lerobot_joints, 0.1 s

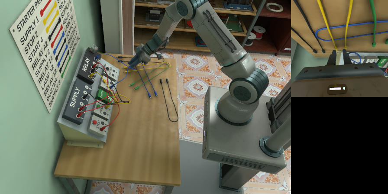R joints 30 52 -14 103 94 49 -143, 590 -264 835, 64 29 -71, -42 91 -1, 21. Torso joints 535. Base. Camera 366 653 1692, 9 -63 -77, -98 -20 6
{"j1.pos": 29.6, "j2.pos": 52.5, "j3.pos": -14.1, "j4.pos": 102.9, "j5.pos": 93.6, "j6.pos": 49.0, "j7.pos": -143.1, "grip.pos": 19, "t1.pos": 534.9, "forward.pos": 0.0, "left.pos": 0.0, "turn_left.pos": 0.0}

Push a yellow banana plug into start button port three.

{"j1.pos": 27.6, "j2.pos": 50.5, "j3.pos": -12.8, "j4.pos": 107.3, "j5.pos": 99.4, "j6.pos": 45.4, "j7.pos": -145.9, "grip.pos": 19, "t1.pos": 534.9, "forward.pos": 0.2, "left.pos": 0.0, "turn_left.pos": 0.0}
